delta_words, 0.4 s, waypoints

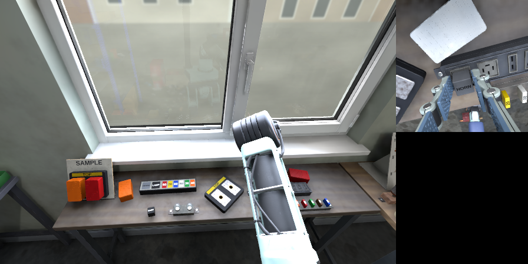R 301 707 527, 1 97 -24, 100 0 5, 34. Base. Camera 776, 0 60 80, 100 0 0

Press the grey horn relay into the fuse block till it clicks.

R right 1 up 22 near 10 B500500500
